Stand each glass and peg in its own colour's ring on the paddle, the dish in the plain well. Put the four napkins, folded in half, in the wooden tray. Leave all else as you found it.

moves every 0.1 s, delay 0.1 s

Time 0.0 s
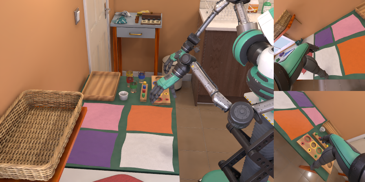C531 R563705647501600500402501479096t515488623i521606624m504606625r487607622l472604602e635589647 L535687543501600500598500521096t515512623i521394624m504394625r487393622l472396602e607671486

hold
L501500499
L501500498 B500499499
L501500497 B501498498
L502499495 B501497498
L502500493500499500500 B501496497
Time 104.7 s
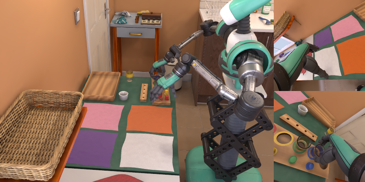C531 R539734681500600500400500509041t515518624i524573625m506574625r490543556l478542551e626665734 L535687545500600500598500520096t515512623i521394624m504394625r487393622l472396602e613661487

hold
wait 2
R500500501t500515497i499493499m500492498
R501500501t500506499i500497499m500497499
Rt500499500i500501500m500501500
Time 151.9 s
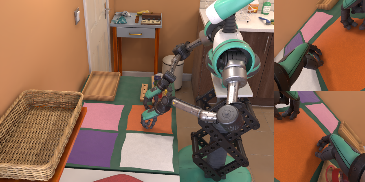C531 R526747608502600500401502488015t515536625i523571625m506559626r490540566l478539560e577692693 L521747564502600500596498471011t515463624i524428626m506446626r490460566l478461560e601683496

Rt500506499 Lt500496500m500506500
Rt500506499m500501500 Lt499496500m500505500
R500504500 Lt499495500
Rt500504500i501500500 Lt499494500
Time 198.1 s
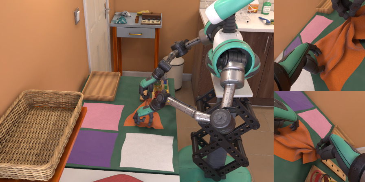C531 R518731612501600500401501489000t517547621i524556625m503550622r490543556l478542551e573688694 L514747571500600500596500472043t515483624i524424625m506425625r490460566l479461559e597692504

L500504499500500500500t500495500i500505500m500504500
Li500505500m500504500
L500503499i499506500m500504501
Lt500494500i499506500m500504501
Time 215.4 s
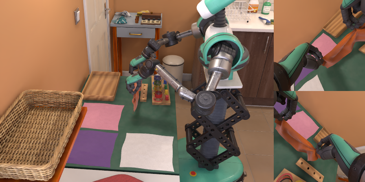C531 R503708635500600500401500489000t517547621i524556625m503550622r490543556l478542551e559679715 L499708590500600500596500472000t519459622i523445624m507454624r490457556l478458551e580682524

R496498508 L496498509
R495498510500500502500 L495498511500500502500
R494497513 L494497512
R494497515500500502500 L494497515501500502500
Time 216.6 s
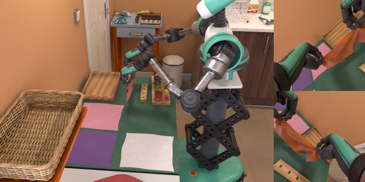C531 R493705654490600501401491489000t517547621i524556625m503550622r490543556l478542551e566676729 L489705609491600500596509472000t519459622i523445624m507454624r490457556l478458551e566690541

R487495527501501504500 L487495527500501504500
R486495527500500504500 L486495527501501504500
R485495526500500504500 L485495525501500504500
R484496525500500504500 L484496524500500505500
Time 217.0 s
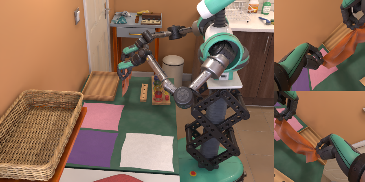C531 R487703666484599501402485489000t517547621i524556625m503550622r490543556l478542551e570674736 L483703622485599501595515471000t519459622i523445624m507455624r490457556l478458551e560691550

R482497524500500504500 L482497523500500505500
R480497523501500505500 L480498523501500504500
R479498522501500505500 L479498521501500504500
R478498520500500504500 L478498519501500505500
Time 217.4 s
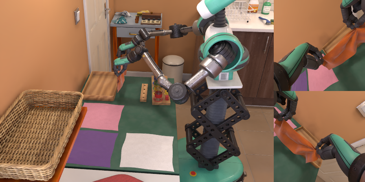C531 R479701677479598502403479489000t517547621i524556625m503550622r490543556l478542551e572673739 L475701632479598502594521472000t519459622i523445624m507455624r490457556l478458551e555690560

R477499518500500504500 L476499518501500505500
R475499517500500504500 L476500517500500504500
R475500516500501505500e495496497 L475500516500500504500
R474500516500501505500 L474500515501500505500
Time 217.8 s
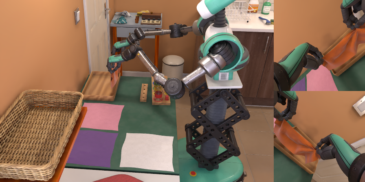C531 R469701684473596502404474488000t517547621i524556625m503550622r490543556l478542551e572672739 L465701640473596502592526472000t519459622i523445624m507455624r490457556l478458551e551688568

R474501515501500505500 L474501514501500505500
R474502513501500504500 L474502513501500504500
R473503511500500504500 L473504511500500504500
R473504510500500504500 L472505509501500505500
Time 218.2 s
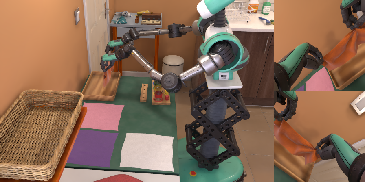C531 R457702691468595503406468489000t517547621i524556625m503550622r490543556l478542551e569671736 L453702646468595503591531472000t519459622i523445623m507455624r490457556l478458551e547685577

R474506508501500505500 L473507507501500505500
R475507506501500505500 L475507505501500504500
R477508504500500504500 L477507503500500504500
R479507502500501503500 L479507502500500504500
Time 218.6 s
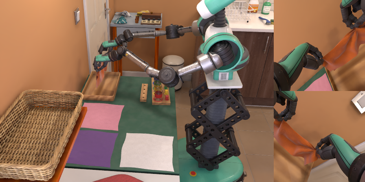C531 R446704694462593503408463488000t517547621i524556625m503550622r490543556l478542551e564672730 L442704649463593503589536472000t519459622i523445623m507455624r490457556l478458551e545680585

R481506502500501503500 L481506501
R484506501501500503500 L483506501501500503500
R487505501501500503500 L485505501501500503500
R489504501 L488505501
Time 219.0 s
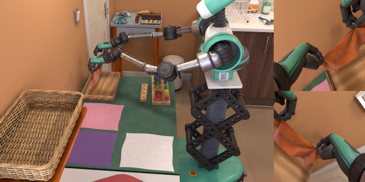C531 R438707695459591504409460489000t517547621i524556625m503550622r490543556l478542551e560671724 L433707650459591503587540472000t519459622i523445624m507455624r490457556l478458551e543676592

R491502501500500502500 L491502501500500502500
R493502501 L494502500e497491504
R496501500 L497501499e498494501
hold
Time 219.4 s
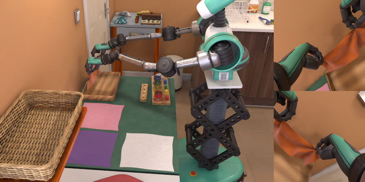C531 R433708696457590504410458488000t517547621i524556625m503550622r490543556l478542551e558671719 L429708651457590504586542472000t519459622i523445623m507455624r490457556l478458551e543671596

hold
hold
hold
hold
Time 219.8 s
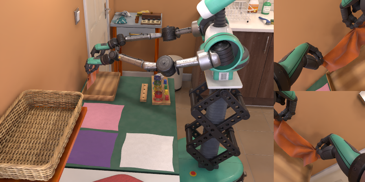C531 R433708695457590504410457488000t517547621i524556625m503550622r490543556l478542551e557671719 L429708650457590504586542472000t519459622i523445624m507455624r490457556l478458551e542671596

L500500500
hold
hold
hold
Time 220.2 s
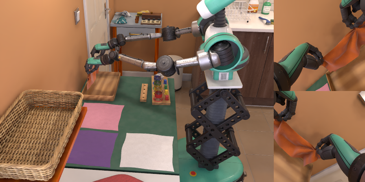C531 R433709695457590504410457488000t517547621i524556625m503550622r490543556l478542551e557671719 L429709650457590504586542472000t519459622i523445624m507455624r490457556l478458551e542671596

hold
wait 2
R500501500 L500501500
R500503500500500499500 L500503500500500499500
R500506500500500498500 L500505500500500498500e498495502
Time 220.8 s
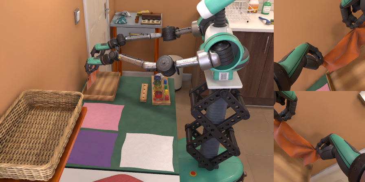C531 R433709696457590504410457488000t517547621i524556625m503550622r490543556l478542551e557671719 L429709650457590504586542472000t519459622i523445624m507455624r490457556l478458551e542671596

R500507500499500498500 L500507500500500498500e498493503
R500509499499500498500 L500510499500500497500
R500510499500500497500 L501511500500500497500
R502513499500500496500 L503513500500500496500
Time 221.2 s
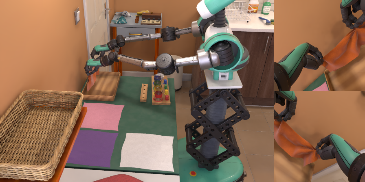C531 R433712695459591503409460489000t517547621i524556625m503550622r490543556l478542551e557671717 L429712650460591503587540472000t519459622i523445624m507455624r490457556l478458551e542668598

R504513500500500496500 L504513500500500496500
R507514499500500496500 L506513499500500495500e499498499
R510513499500500495500 L509512499499500495500e498501491
R512512499499500495500 L511511497499500495500e498505485
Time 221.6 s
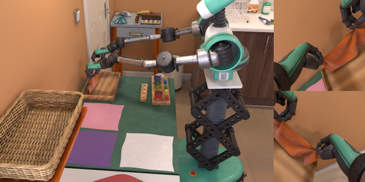C531 R435718695465593503407465489000t517547621i524556625m503550622r490543556l478542551e556672715 L431718651465594504590534472000t519459622i523445624m507455624r490457556l478458551e542667601

R513510499499500495500 L513511498500500495500e499508484
R514511500499500495500 L514511498500500495500e500508484
R514511499500500495500 L514510499499501495500
R513510499500500495500 L514510498499500495500
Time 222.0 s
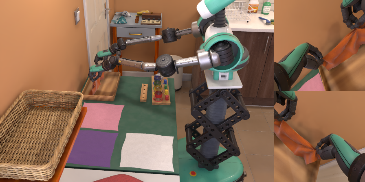C531 R440723695472596502405472489000t517547621i524556625m503550622r490543556l478542551e558674718 L436723650472596503592528472000t519459622i523445624m507455624r490457556l478458551e542670595

R513510499500500495500 L514510498500500495500
R514511499499500495500 L513511498500500495500
R513511499499500495500e504500507 L512511498499500495500
R512511500500500495500 L512511499499500495500
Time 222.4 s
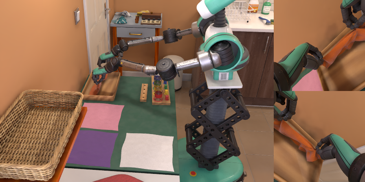C531 R446727694478598502403479489000t517548621i524556625m503550622r490543556l478542551e561676721 L442727649478598502593521472000t519459622i523445624m507455624r490457556l478458551e542673590

R512511500500500495500 L513512498500500494500
R512512499499500495500 L512513498500500494500
R512512499499500495500 L511512497500500495500
R511513500500500495500 L511512498500500495500
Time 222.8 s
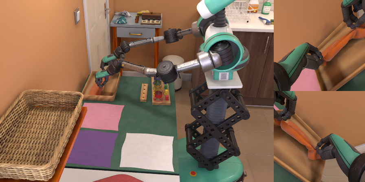C531 R451732694485599501402485489000t517548621i524556625m503550622r490543556l478542551e562676723 L447733648486599501595514471000t519458622i523445624m507455624r490457556l478458551e543676588

R511513500500500495500 L511513498499500495500
R510512500499500495500 L510512499499500495500
R510512500499500495500 L509511499500500496500
R509511500500500496500 L509510498500500496500
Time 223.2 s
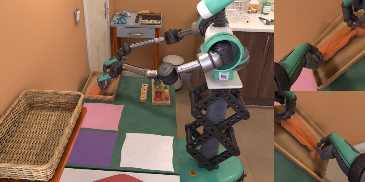C531 R456738694492600500401492489000t517548621i524556625m503550622r490543556l478542551e563678724 L452738648493600501596507471000t519458622i523444624m507455624r490457556l478458551e544678587

R508509500500500496500 L508510498499501496500
R506507500500500497500 L506508498
R505506500500500498500 L505506499500500498500
R505505500500500498500 L504505499
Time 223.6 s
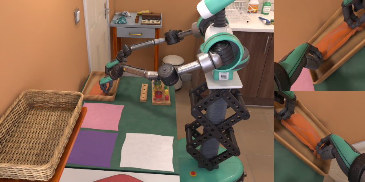C531 R460742694498600500401498490000t517548621i524556625m503550622r490543556l478542551e564679724 L455742647498600500596502471000t519458622i523444624m507455624r490457556l478458551e545679587

R504503500 L503503499500500498500
R502502500
L501500500
hold
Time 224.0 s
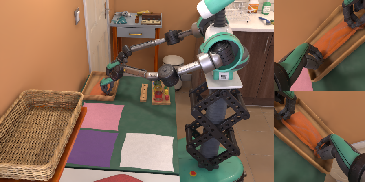C531 R461744693499600500401499490000t517548621i524556625m503550622r490543556l478542551e564679724 L457744647500600500596500471000t519458622i523444624m507455624r490457556l478458551e545680587

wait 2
Rt502519490i497486494m502492496 Lt497492497i499502499m499504497r500500501
Rt500505497i498494497m502500499r500500503l500500502 Lt496500500i500498501m500495500r500501504l500500502
Rt499488503i500504500m502510502r500496506l501497505 Lt496509502i500493502m501486502r500502508l501503505
Rt498482504i500507501m502514503r500496507l501497507 Lt495513502i501493501m499485501r500501506l501504506
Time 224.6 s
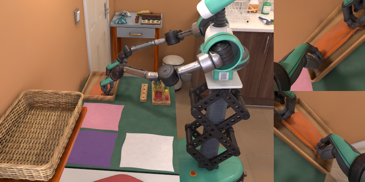C531 R461744693499600500401499490000t517547621i524557625m504551622r490543558l478542552e564679724 L457744647500600500596500471000t520457622i523442624m507453624r490458558l478458552e545680587

Rt498480504i500507501m503514503r500498506 Lt495515502i501494501m499483501l501502506
Rt499489502m502507502r500500504l500500504 Lt498507501m499491500r500500502
Rt500497500i500502500m501501500l500500502 Lt500502500i500499500m500496500r500500502
hold
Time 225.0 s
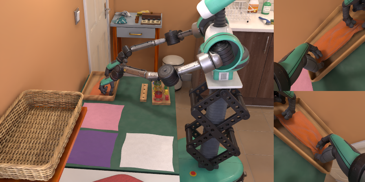C531 R461744694499600500401499490022t515529625i524565626m507565626r490540565l478539559e564679724 L457744647500600500596500471021t515472624i524436626m506435625r490459564l479461559e545680587

Lm500501500r500500501
Lr500501501
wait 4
R500498500 L500498499
R500494500 L500494499
R500489500 L500489499
R500485501 L500485499
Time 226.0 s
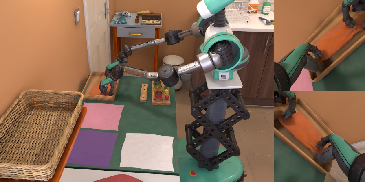C531 R461743693499600500401499490020t515529624i524565626m507564625r490540566l478539559e564679724 L457743647500600500596500471020t515471624i524436625m506435625r490460566l479461559e545680586

R500481500500500499500 L500482498
R501479500 L501479497
R501479499 L501478497
R502479498 L502479496e496493488
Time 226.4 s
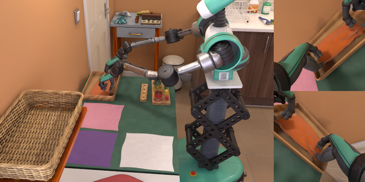C531 R461736694500600500401500490020t515529624i524565626m507564625r490540566l478539559e564677726 L457736646500600500596500471020t515471624i524436625m506435625r490460566l479461559e544678583

R502478498 L502479496e496492488
R502478498 L502479495
R502479498500499500500 L502479496500500500500
R502481498e499490505 L502481496
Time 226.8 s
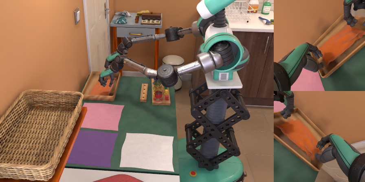C531 R462727693500600500401500490020t515529624i524565626m507564625r490540566l478539559e564674729 L457727645500600500596500471020t515471624i524436625m506435625r490460566l479461559e542675578

R502484499 L502483497
R502488499 L501487497
R501493499 L501493499
R500496499
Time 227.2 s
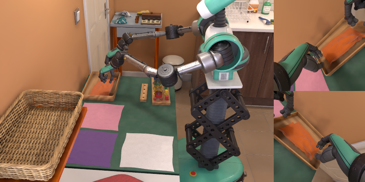C531 R463720692500600500401500489020t515529624i524565626m507564625r490540566l478539559e564671730 L458720643500600500596500471020t515471624i524436625m506435625r490460566l479461559e542674575

hold
hold
L500499500
R500499500
Re499502501 L500498500e499502498
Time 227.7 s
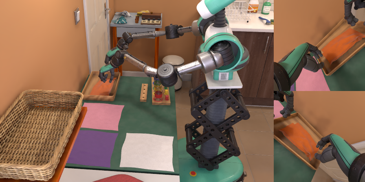C531 R462720692500600500401500489020t515529624i524565626m507564625r490540566l478539559e564671730 L458720643500600500596500471020t515471624i524436625m506435625r490460566l479461559e542673575

Le498504497
R501499500e499507503 Le497507496
Re498507504 L500498499e496508496
Re497509504 Le496510496
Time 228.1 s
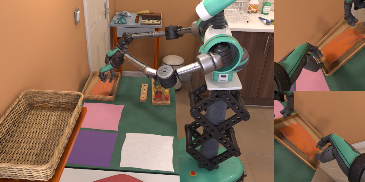C531 R463719692500600500401500489020t515529624i524565626m507564625r490540566l478539559e564673731 L458719643500600500596500471020t515471624i524436625m506435625r490460566l479461559e541675574

Re497511505 Le495511496
Re496512505 Le493513496
Re495514506 Le493514496
R500498500e495515506 L500498500e492515496
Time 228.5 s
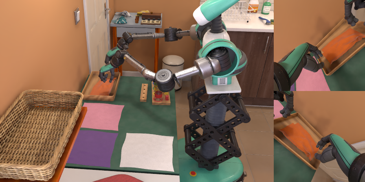C531 R463719692500600500401500489020t515529624i524565626m507564625r490540566l478539559e563677733 L458719643500600500596500471020t515471624i524436625m506435625r490460566l479461559e539680573

Re494516506 Le491516496
Re493517506 Le491517496
Re493517506 Le490517497
Re493517505 Le490517498
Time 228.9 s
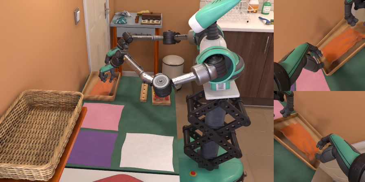C531 R463719692500600500401500489020t515529624i524565626m507564625r490540566l478539559e560684736 L458719643500600500596500471020t515471624i524436625m506435625r490460566l479461559e535687571

R501498500e493517505 Le490517498
Re492517504 Le490517498
Re491517504 Le490517499
Re491517503 Le489517500
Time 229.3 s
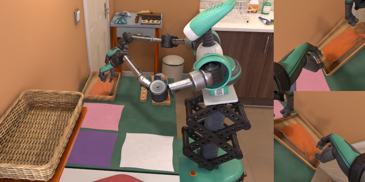C531 R463719692500600500401500489020t515529624i524565626m507564625r490540566l478539559e557691738 L458719643500600500596500471020t515471624i524436625m506435625r490460566l479461559e531694570

Re491518503 Le489517500
Re490518503 Le489517500
Re490518503 L501500500e488518501
R500500499e489518502 Le488518501
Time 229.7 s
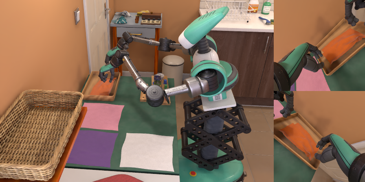C531 R463719692500600500401500489020t515529624i524565626m507564625r490540566l478539559e554699739 L458719643500600500596500471020t515471624i524436625m506435625r490460566l479461559e527701570

Re489517502 Le489516502
Re491514501 Le490513502
R501499500e492512501 Le492511502
R501500500e494510500 L501500501e494509502
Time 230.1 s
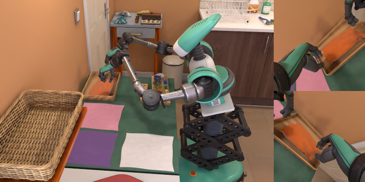C531 R462719692500600500401500489020t515529624i524565626m507564625r490540566l478539559e549706740 L458719643500600500596500471020t515471624i524436625m506435625r490460566l479461559e522708570

Re495508500 Le495508502
R500501500 L500501500
hold
Re498502500 Le499502500
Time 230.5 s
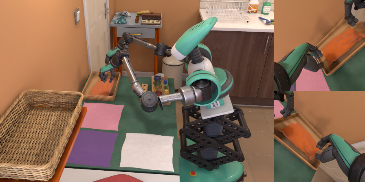C531 R462719692500600500401500489020t515529624i524565626m507564625r490540566l478539559e547709740 L458719643500600500596500471020t515471624i524436625m506435625r490460566l479461559e520711571

hold
hold
hold
hold
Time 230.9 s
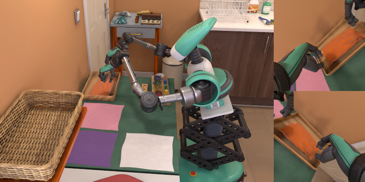C531 R462719692500600500401500489020t515529624i524565626m507564625r490540566l478539559e547710741 L458719643500600500596500471020t515471624i524436625m506435625r490460566l479461559e520712571

R498502501t500498500i500502500m500502500 L497503501t500503500i500497500m500497500
R494505503t500494500i500506500m500506500 L491505503t500506500i500494500m500494500
R489508506 L485507505
R486510508 L481508507
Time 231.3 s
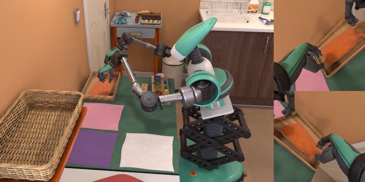C531 R461720693500600500401500489027t515526624i524568626m507568625r490540566l478539559e547710740 L456720644500600500596500471028t515475624i524432625m506431625r490460566l479461559e519712572

R485511509i500501500 L479510508499500499500
R484513509 L477511508
R485515509 L477512508
R486517508500500499500 L478514508500499500500
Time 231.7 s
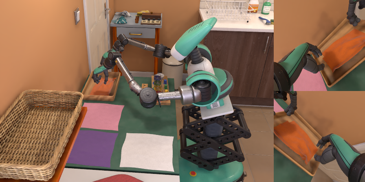C531 R454725697501600500401500489032t515524624i524570626m507570625r490540566l478539559e546711739 L447725647502600499596498471032t515477624i524430625m506430625r490460566l479461559e518710579

R489519507 L480518507
R491520505 L483521506500500499500
R494520504 L488523504
R496519502 L492522502
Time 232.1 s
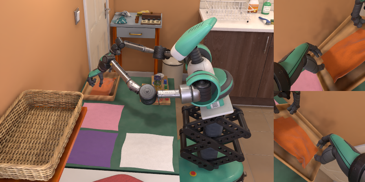C531 R450733699502600500401502489032t515524624i524570626m507570625r490540566l478539559e545713737 L439732650504600499596496471032t515477624i524430625m506430625r490460566l479461559e518709586

R497515502 L496518501
R498510501 L497512501500500500500
R499505501
L500502500
